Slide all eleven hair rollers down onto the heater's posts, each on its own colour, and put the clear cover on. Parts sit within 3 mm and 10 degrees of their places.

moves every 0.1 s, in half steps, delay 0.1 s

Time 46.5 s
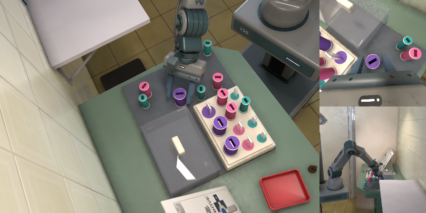C565 R489704348478583449408499539052e515606449

R500500500501500503460
R500500500501500503460
R500500500500498500462
hold
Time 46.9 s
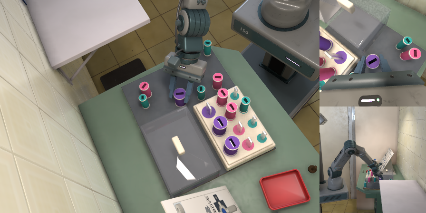C565 R489704348477583449408498539037e515605448

R500498500
R500488500
R500476500
R500468500
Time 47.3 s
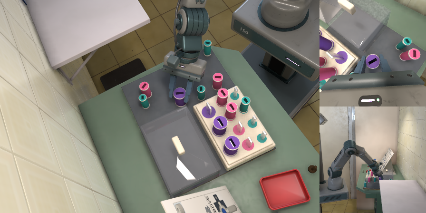C565 R489702348477583449408499539037e516605450

R501462498500502500500
R501462498500506500500
R504462498500512500500
R502462497500522500500
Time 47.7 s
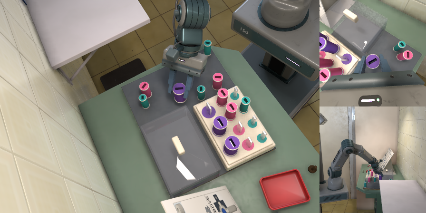C565 R489695347476583450409499542037e519603452

R505464496499530502500e554450467
R506466495499536502500e563448458
R509466494500536500500e566452453
R513466492500536500500e564458452
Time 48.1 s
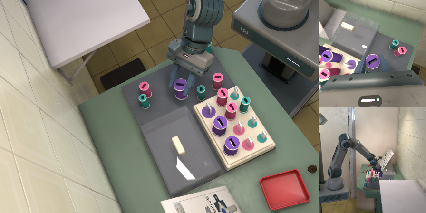C565 R490687346464582456421499562037e530593445

R514468490500536500500
R517472490500536500500
R518476488500536500500
R522480486500536500500
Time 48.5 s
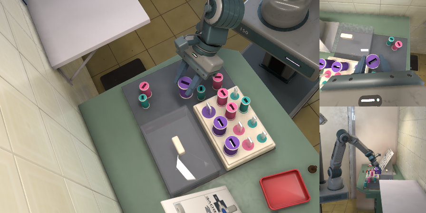C565 R494681344454582467441499581037e543585435

R523484484500536500500
R526486484500536500500
R527488485500536500500
R527492485500536500500
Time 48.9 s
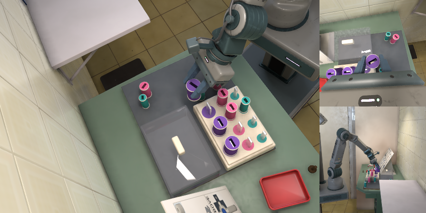C565 R499677341446582481465499594037e550583425

R529496483500536500500
R529502483500534500500
R527508485502532501500
R520514489500526500500
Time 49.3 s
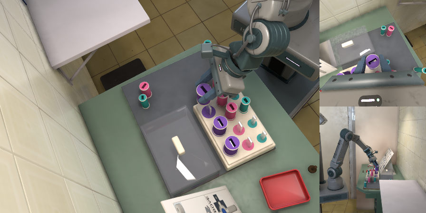C565 R505677337443582495491500600037e547584417

R513516492500516500500
R507508497500508500500
hold
hold
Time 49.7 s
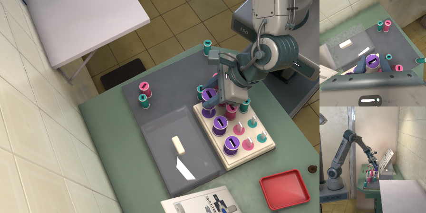C565 R508679336443582502502499600037e543587411

hold
R500506500
R500510500498500499500
R500514500
R500516500e482508495
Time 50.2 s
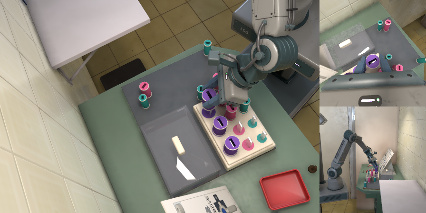C565 R508680336443582501502500600037e542587411

R500526500
R499534502
R502538501
R501538498
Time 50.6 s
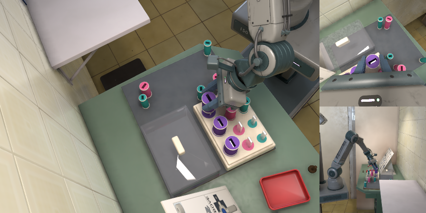C565 R507686336443582501502500600037e538589409

R500532500
R500524500
hold
hold
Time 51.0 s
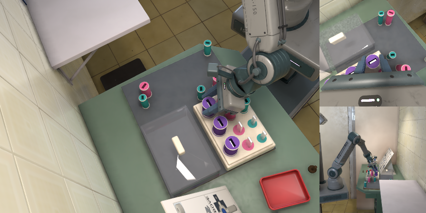C565 R508693336443582501502500600037e535592405

R500502500501500498510
R500502500500500500509
hold
R500500500500500500500
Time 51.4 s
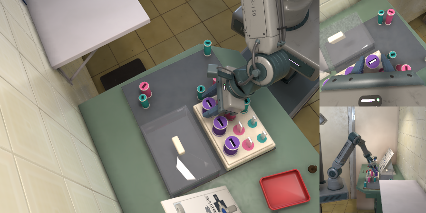C565 R508693336443582501502500600046e534592405

R500496500
R500484500
R499466502
R499444504500502500500
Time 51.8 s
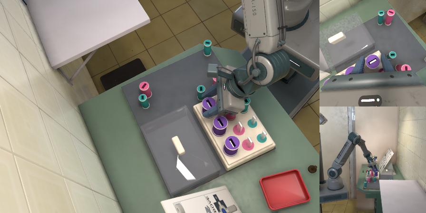C565 R508692336443582501502500600046e535591405

R500428510498506499500e540474537
R502432528499516497500
R501446549499524497500
R503468570498530496500
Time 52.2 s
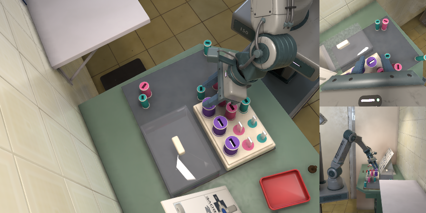C565 R508679339444583504508500600046e544586412

R507490589499534494500
R505510603499534494500
R505524605499534494500
R507532607499534494500
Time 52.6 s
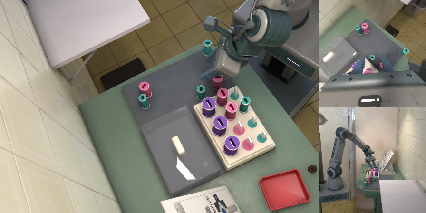C565 R509676357450585516531501595046e560580420

R506538604499536494500
R506544601498536496500
R505548595498534496500
R507546578499532494500
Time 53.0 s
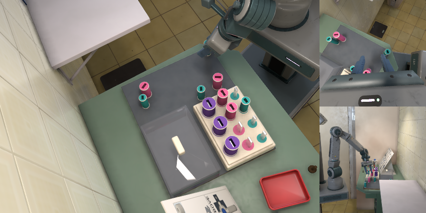C565 R510684380458587527555501584046e576578420

R505542559499532494500
R505532539499526494500
R503522521499516497500
R503512507500508500500
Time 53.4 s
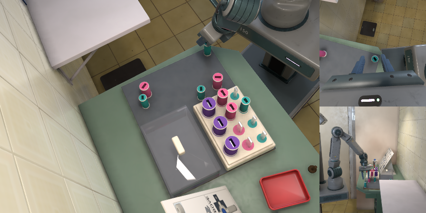C565 R511693393469589534572499569046e570579422

hold
hold
R500498500
hold
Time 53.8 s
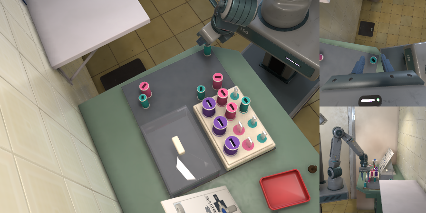C565 R512695394470589535575500566046e567579422

R500502500500500500492
R500512500
R499522502500498500500e459506511
R500532500
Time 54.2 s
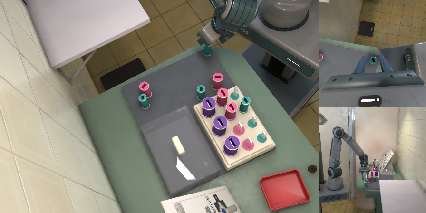C565 R512695394470589535575500566038e565579422

R500538500
R500534500
R500524500
hold
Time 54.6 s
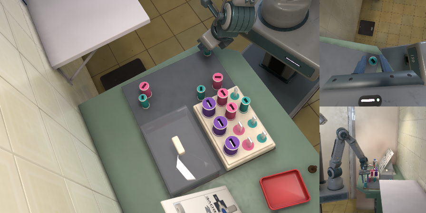C565 R512703394469589534574500567038e552582424

R500504500
hold
R500500500
R500498500498500499462
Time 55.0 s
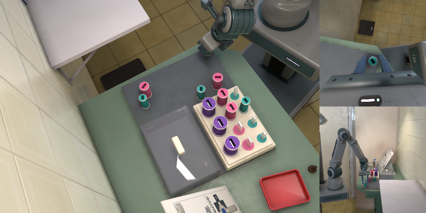C565 R512704395469589534574500567038e550583424

hold
hold
hold
R500498500
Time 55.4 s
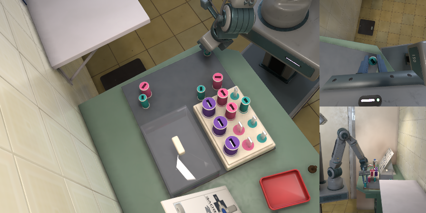C565 R512704394470589534574500567023e551582424

R501488498
R501476496
R502466489
R507460483502496501500
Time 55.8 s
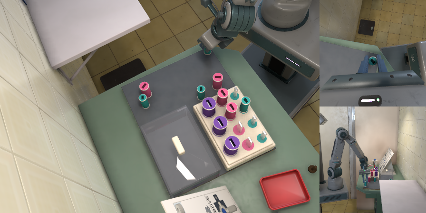C565 R512701394470589534574500567023e554581424

R510460475502488501500
R510464468500480500500
R510468464498472499500
R512470462500466500500
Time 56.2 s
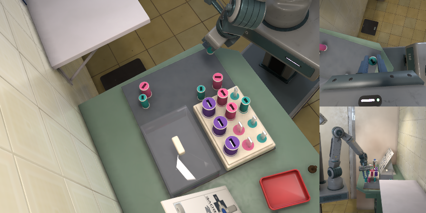C565 R514692388466589531566499575023e568579422

R513472460500462500500
R512476457500462500500
R513478456500462500500
R513480456498462499500
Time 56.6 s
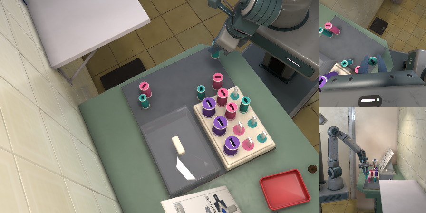C565 R517687379459589520543499590023e584579418

R516480455498464499500
R516482455500464500500
R516484455500462500500
R516484452499462502500
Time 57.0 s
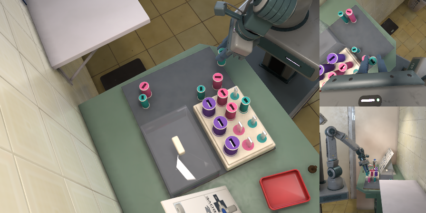C565 R520683369455589508516499599023e591579419

R516484452499462502500
R517484454500462500500
R517486454500462500500
R517486454498464499500
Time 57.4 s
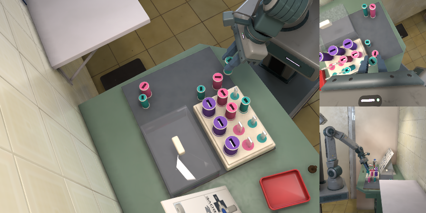C565 R524679359454589495487499599023e593579422

R517486454498464499500
R520486453500462500500
R520488453500462500500
R518488452500462500500
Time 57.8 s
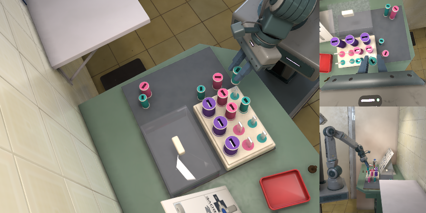C565 R528676348458589482460499592023e591579424

R518490452500462500500
R520490453500462500500
R522492454498464499500
R521494451498464499500
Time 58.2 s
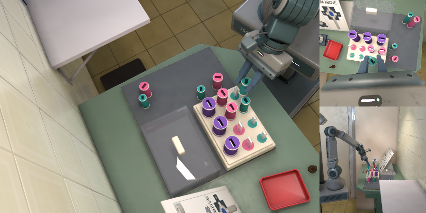C565 R532674338465589471436499577023e587579424

R521494451500462500500
R523498453500462500500
R522500454498462499500
R521502456498464499500
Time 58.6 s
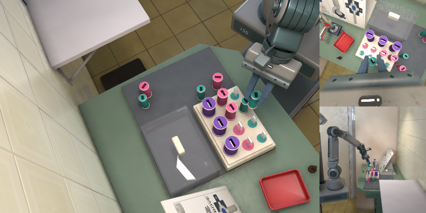C565 R537673328475589463417500556023e581578422

R516504462500470500500
R514506473500478500500
R510506478500482500500e468502490
R510506478500482500500e450504495
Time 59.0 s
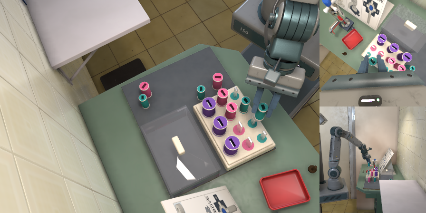C565 R541674320483589458407500537023e574579418

R512512472498474499500e426510495
R515520467498468499500e413516489
R516524472498472499500e424516484
R512520482500480500500e446514487
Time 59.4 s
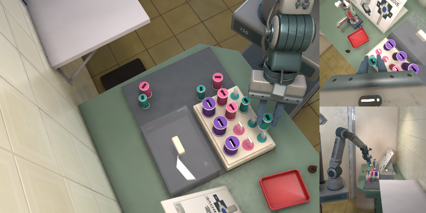C565 R543678314492589456402500518023e560581416

R506512492e471508492
hold
hold
hold
R499504502500498500500
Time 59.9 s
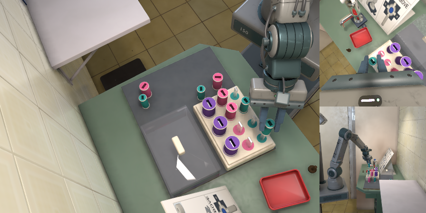C565 R544680312494589455401500512023e553583414

R500510500499498502500
R500514500e488504497
R502518501e482506495
R499526502e478508490
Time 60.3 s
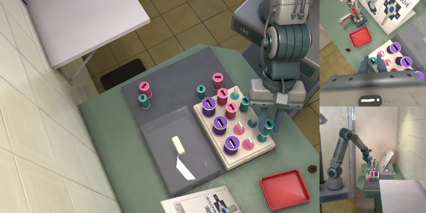C565 R544682312494589455401499511023e551583414

R500534500e477512484
R500538500e476512481
R502538501e479512481
R502532501
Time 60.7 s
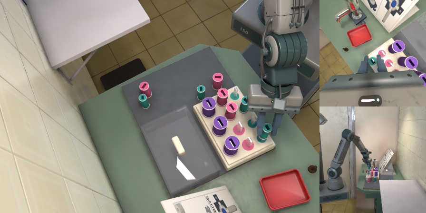C565 R544689313494589455401499511023e546585411

R500522500
R500512500
hold
hold
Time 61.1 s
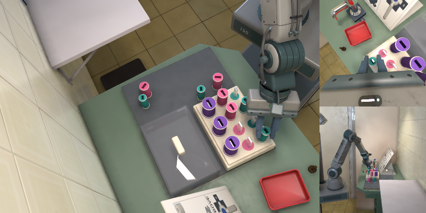C565 R544693312494589454401499511023e545587408

R499504502501500498512
hold
hold
R499504502502500501500
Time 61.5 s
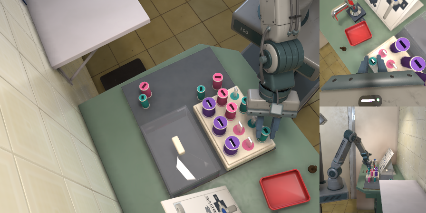C565 R544693312495589454401500511023e544587408

hold
hold
R500494500
R500482500
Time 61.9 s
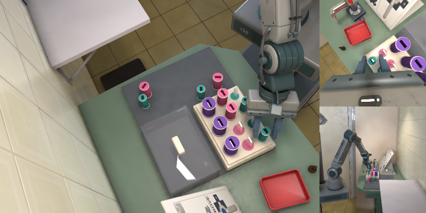C565 R544694313494589455401499511035e544587408

R500466500
R495444504e495494540
R484428506498502499500e479500551
R456434518497508501500e461508561
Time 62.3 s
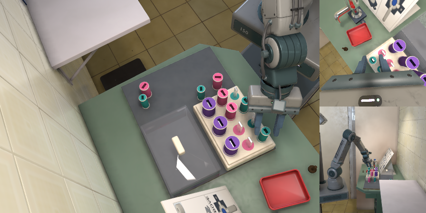C565 R544687313494589455401499511035e544586413

R428450528496514502500e459512564
R407472536496516502500e467512559
R398488539496516502500e461518553
R395500540496518502500e464520548
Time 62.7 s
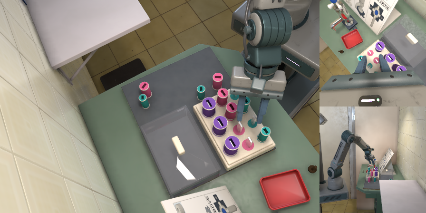C565 R530676318489588454402499520035e537588426

R394508541496518502500e477516540
R397510541496518502500e485512533
R397512541496518502500e482510529
R397516541494518501500e480512525
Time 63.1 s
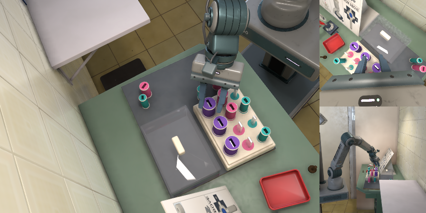C565 R507676327482586453406498533035e530592435

R397520541496518502500e481514521
R400522540496518502500e479518517
R400526540496518502500e477518513
R402534540496518502500
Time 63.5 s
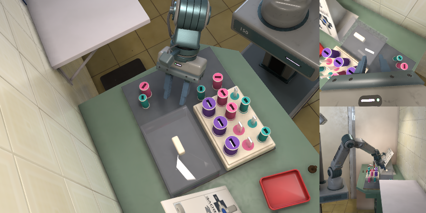C565 R485681336475584453411499545035e525595440

R409542537496518502500
R426544530496518502500
R445542523496516502500
R467532513498512503500
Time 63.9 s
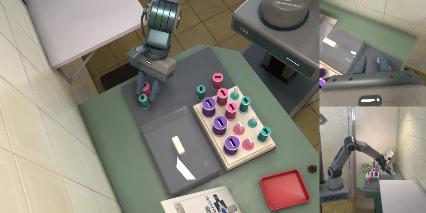C565 R466689344468583454418499557035e519599441

R483522508499510502500
R493510503
hold
R500500500
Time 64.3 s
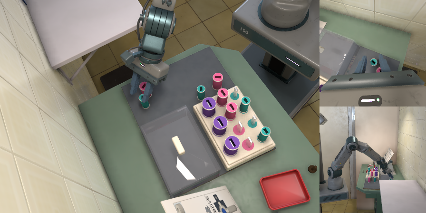C565 R461694346464582455422499562035e519599437

hold
hold
hold
R500512500499500502500
